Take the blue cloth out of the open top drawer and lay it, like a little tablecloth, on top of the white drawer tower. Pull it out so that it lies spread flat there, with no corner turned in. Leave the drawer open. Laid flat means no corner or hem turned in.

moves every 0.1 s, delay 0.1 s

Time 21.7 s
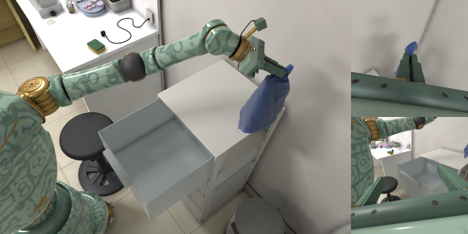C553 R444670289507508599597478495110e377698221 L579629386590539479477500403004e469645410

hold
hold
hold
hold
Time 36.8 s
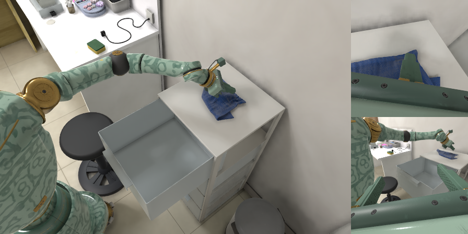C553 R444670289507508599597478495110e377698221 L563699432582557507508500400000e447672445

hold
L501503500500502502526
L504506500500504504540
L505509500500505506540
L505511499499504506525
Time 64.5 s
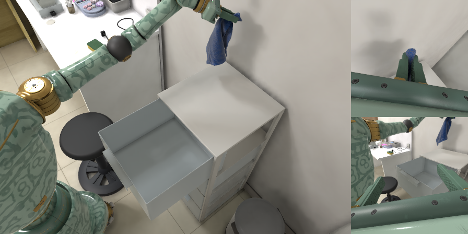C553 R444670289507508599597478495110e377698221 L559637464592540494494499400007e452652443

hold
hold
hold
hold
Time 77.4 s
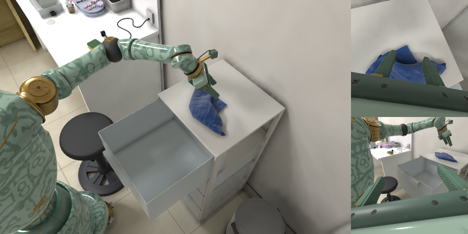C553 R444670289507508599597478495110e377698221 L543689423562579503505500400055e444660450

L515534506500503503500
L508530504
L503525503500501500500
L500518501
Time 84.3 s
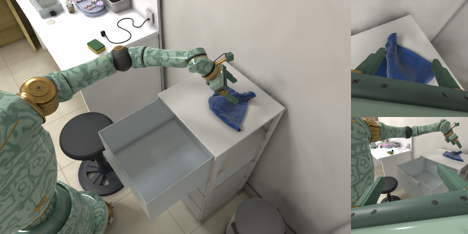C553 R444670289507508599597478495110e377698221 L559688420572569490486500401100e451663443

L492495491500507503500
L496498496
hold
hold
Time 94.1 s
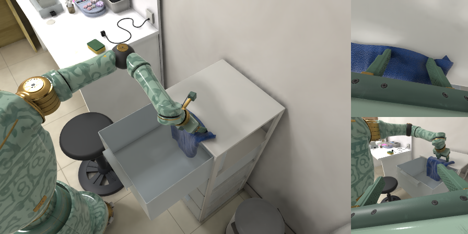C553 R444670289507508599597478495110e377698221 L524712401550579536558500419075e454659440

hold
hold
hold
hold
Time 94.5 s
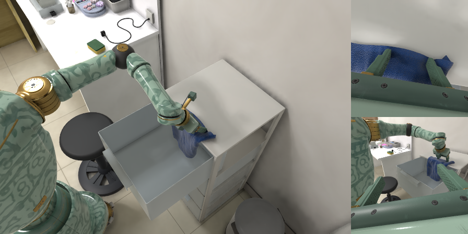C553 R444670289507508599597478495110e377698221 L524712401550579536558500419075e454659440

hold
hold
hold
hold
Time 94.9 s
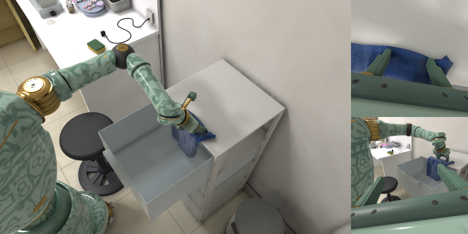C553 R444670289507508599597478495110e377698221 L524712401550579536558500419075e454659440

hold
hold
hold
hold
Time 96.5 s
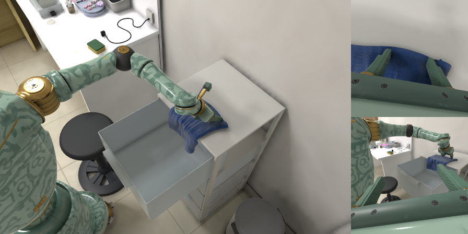C553 R444670289507508599597478495110e377698221 L542712415557573538556500417075e455661439

L523501520503501496500
L523501521503501496500
L523501521503501496500
L524501521503501496500
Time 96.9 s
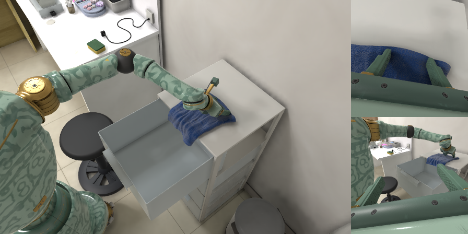C553 R444670289507508599597478495110e377698221 L553712424562568540554500416075e457663436

L524501521503501495500
L523501521503501495500
L522501520503501496500
L520501518503501497500
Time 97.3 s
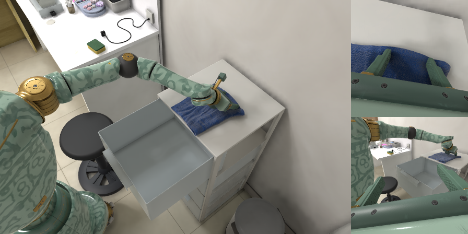C553 R444670289507508599597478495110e377698221 L564712432567562541553499415075e460665431

L516501515503500497500
L509501509
hold
hold
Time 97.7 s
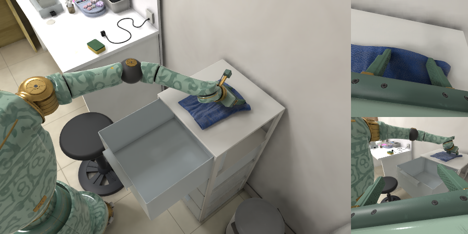C553 R444670289507508599597478495110e377698221 L569712437569559542553500415075e462666428

hold
L499491501500503501500
L498481501500505501500
L494477501499508501500
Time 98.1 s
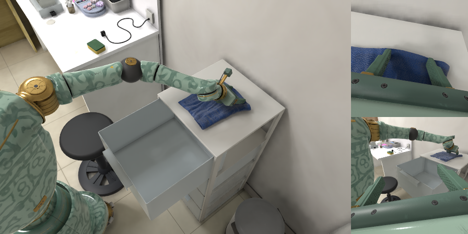C553 R444670289507508599597478495110e377698221 L569708437570559540549500413075e461665431

L490479501499511501504
L489485501500514501500
L489492501500517501507
L487497501500519500500
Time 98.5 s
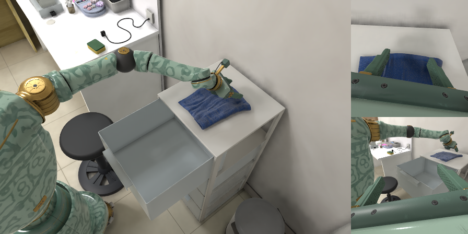C553 R444670289507508599597478495110e377698221 L565702437576561525531500405082e453662441

L485498501500519500503
L484499501500519500500
L484500501499519501500
L483500501499519501500
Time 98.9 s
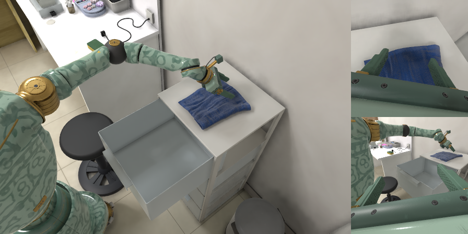C553 R444670289507508599597478495110e377698221 L558702437579561503503500400085e444660450

L483499501500519500505
L482499502500519500500
L482500502500519501503
L482500501500519501500
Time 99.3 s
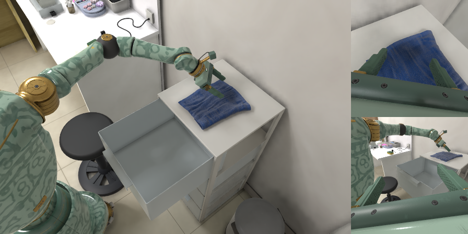C553 R444670289507508599597478495110e377698221 L551702438576561481475501403093e437659455

L482499500500519500503
L481499501499519500500
L481499501499520501503
L482500501500520500500
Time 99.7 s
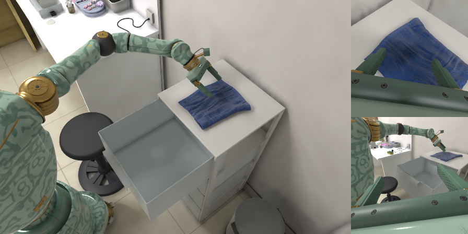C553 R444670289507508599597478495110e377698221 L544702439569562462452500412099e434658457

L483500500500519500500
L484502500500516500500
L486506500500513500500
L489514501500509500500
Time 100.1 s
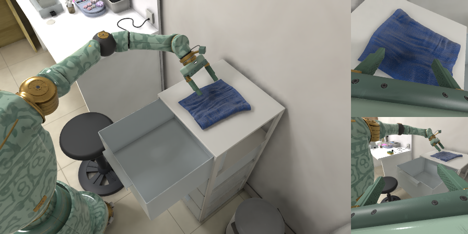C553 R444670289507508599597478495110e377698221 L536703439556561445430500429099e435658456

L492519500500505500500
L495517500
L497512500501501500500
L499510500
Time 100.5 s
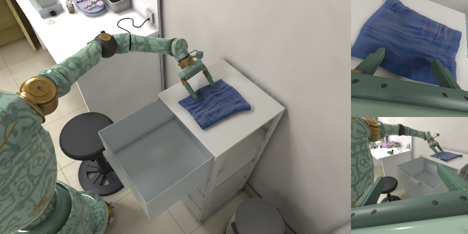C553 R444670289507508599597478495110e377698221 L534710439553562442426500432099e435660456

L500508500
L500505501
hold
hold
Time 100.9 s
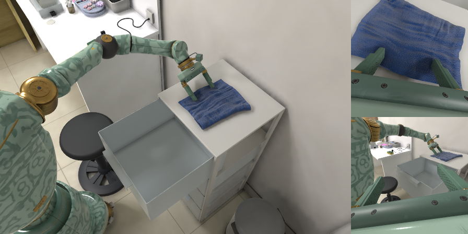C553 R444670289507508599597478495110e377698221 L534712439553561442426500432099e436660456

hold
L504501493500499500500
L509501486
L513501481500499500500
L515501479500498500500
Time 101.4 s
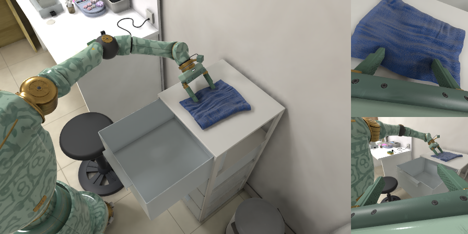C553 R444670289507508599597478495110e377698221 L536712436554561442427499432099e438661454

L515501478
L515501478500498499500
L515501479
L515501478500498500500
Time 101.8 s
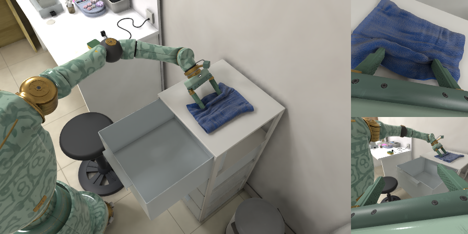C553 R444670289507508599597478495110e377698221 L542712428556561443429499430099e441662452

L515502478500498500500
L515502478500498499500
L515502478
L515502478500498500500
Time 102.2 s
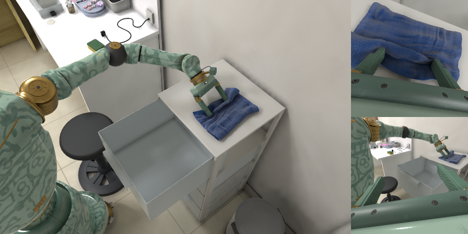C553 R444670289507508599597478495110e377698221 L548712419557560444431500428099e445664448

L516502478
L515502478501498500500
L515502478500498499500
L515502478500498499500
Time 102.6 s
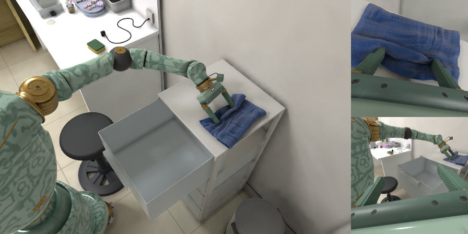C553 R444670289507508599597478495110e377698221 L555712409559560446433500426099e452666442

L515502478500498500500
L515502478500498500500
L513502481
L510502485501499500500
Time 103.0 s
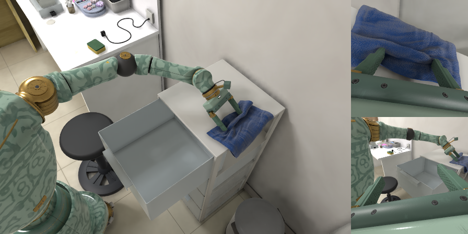C553 R444670289507508599597478495110e377698221 L561712400561559447435499424099e457667435

L506502491
hold
hold
hold
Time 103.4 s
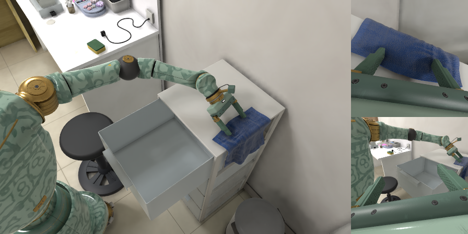C553 R444670289507508599597478495110e377698221 L563712397561559447435500424099e458667433

hold
hold
hold
hold
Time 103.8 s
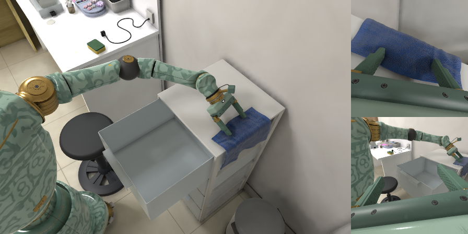C553 R444670289507508599597478495110e377698221 L563712397561559447435500424099e458667433

hold
hold
hold
hold
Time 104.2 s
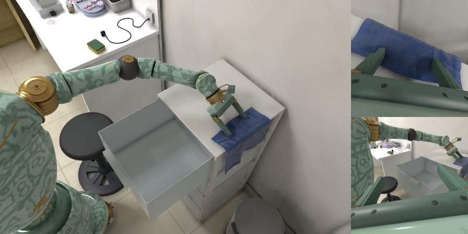C553 R444670289507508599597478495110e377698221 L563712397561559447435500424099e458667433

hold
hold
hold
hold
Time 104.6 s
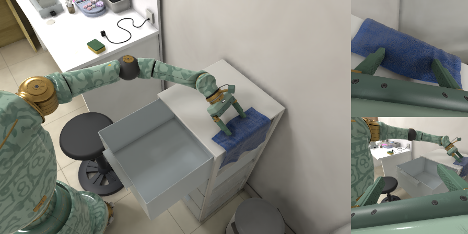C553 R444670289507508599597478495110e377698221 L563712397561559447435500424099e458667433

hold
hold
hold
hold
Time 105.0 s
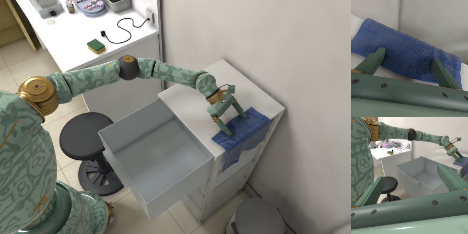C553 R444670289507508599597478495110e377698221 L563712397561559447435500424099e458667433

hold
hold
hold
hold
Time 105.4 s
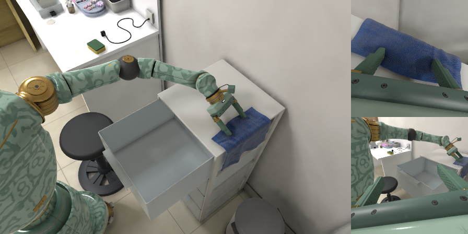C553 R444670289507508599597478495110e377698221 L563712397561559447435500424099e458667433

hold
hold
hold
hold
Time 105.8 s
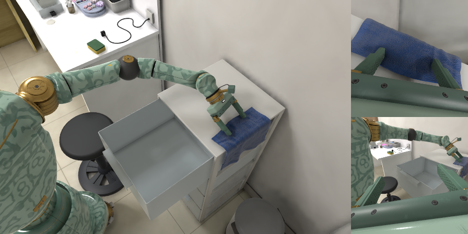C553 R444670289507508599597478495110e377698221 L563712397561559447435500424099e458667433

hold
hold
hold
hold
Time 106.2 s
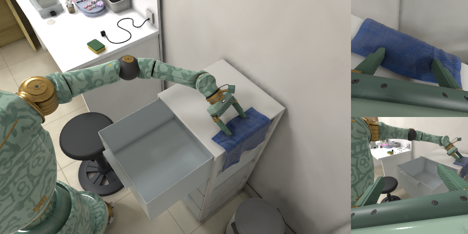C553 R444670289507508599597478495110e377698221 L563712397561559447435500424099e458667433

hold
L496502506
L491502513
L488502518
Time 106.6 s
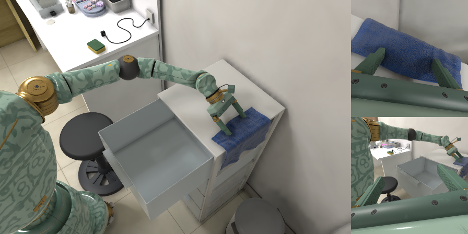C553 R444670289507508599597478495110e377698221 L563712397561559447435500424099e458667434

L487502519501501500500
L486502519
L486502519
L486502520500501500500
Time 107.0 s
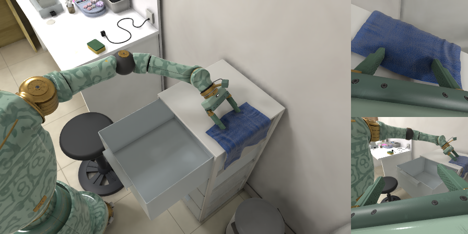C553 R444670289507508599597478495110e377698221 L557712405561558447435500424099e453666441

L487502520
L487502519501501501500
L487502519
L487502520501501500500
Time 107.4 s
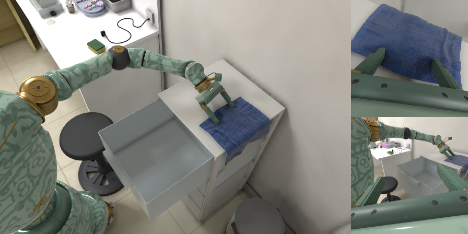C553 R444670289507508599597478495110e377698221 L552712413561558446434499425099e448665446

L487502520501502500500
L486502521
L486502523501501501500
L486502524
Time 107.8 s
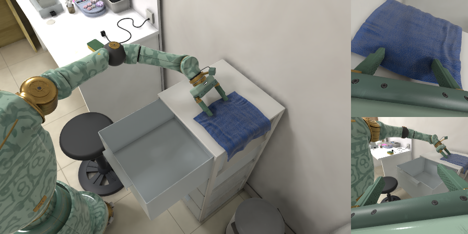C553 R444670289507508599597478495110e377698221 L546712422560558445433500426099e442663451

L486502524501502500500
L486502525
L486502524
L486502524501501501500
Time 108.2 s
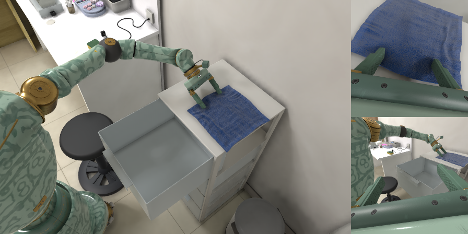C553 R444670289507508599597478495110e377698221 L541712431559558444431500427099e439662454

L486502525501502500500
L486502525501502500500
L487502524
L488502521501501501500
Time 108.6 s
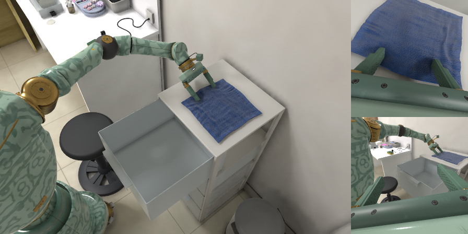C553 R444670289507508599597478495110e377698221 L535712442558558443430500429099e435661456

L490502518
L494502511501501500500
hold
hold
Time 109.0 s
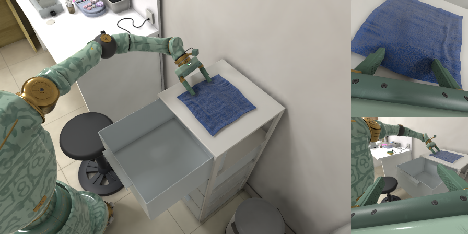C553 R444670289507508599597478495110e377698221 L532712448557558442429500430099e435661456

hold
L498493501501499501500
L497484501
L496475501501498501500
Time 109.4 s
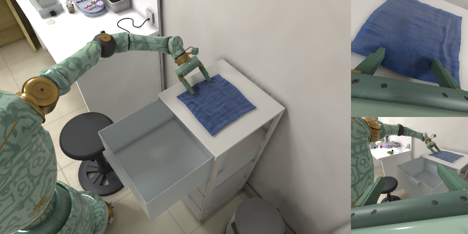C553 R444670289507508599597478495110e377698221 L531709448557559443430499429099e433659457

L493470501501497501503
L487468501501494501500e473484513
L480467501502490502503e464483515
L473465501502488503500e458477513
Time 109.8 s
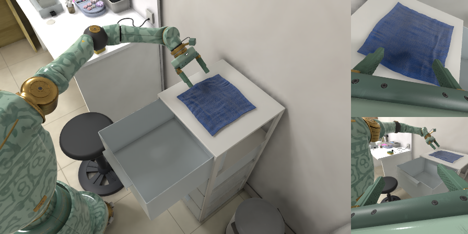C553 R444670289507508599597478495110e377698221 L526696449561562450437500423104e422652463

L469464500502487504503e457472509
L468464499502487504500
L468463499501487503500
L470465500501487503500
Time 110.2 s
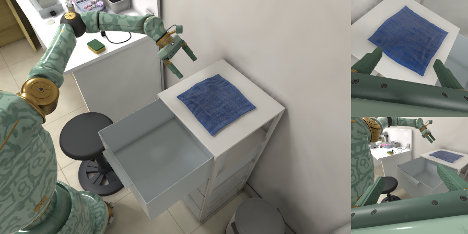C553 R444670289507508599597478495110e377698221 L512680449566566465454500411107e404639465

L473469500501488503503
L479477499501492503500
L486485500500495502500
L493493500
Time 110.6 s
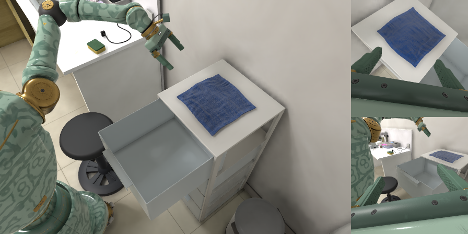C553 R444670289507508599597478495110e377698221 L503670449568569476466500406110e393629462

L498498500500499500500
L500499500
hold
hold
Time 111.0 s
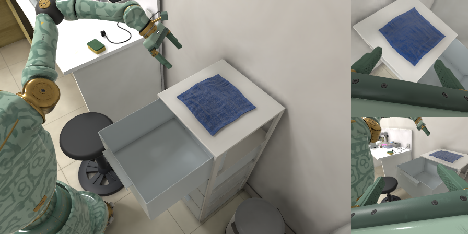C553 R444670289507508599597478495110e377698221 L503669449568570477467500406110e393628462

hold
hold
hold
hold
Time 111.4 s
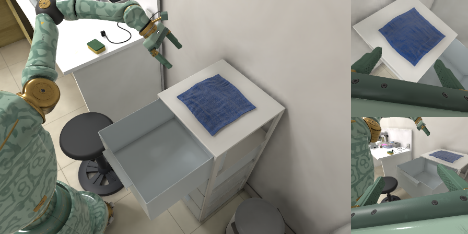C553 R444670289507508599597478495110e377698221 L503669449568570476467500406110e393628462

hold
hold
hold
hold
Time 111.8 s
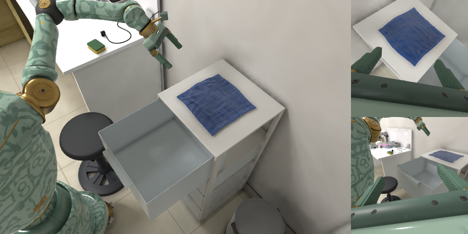C553 R444670289507508599597478495110e377698221 L503669449568570476467500406110e393628462

done
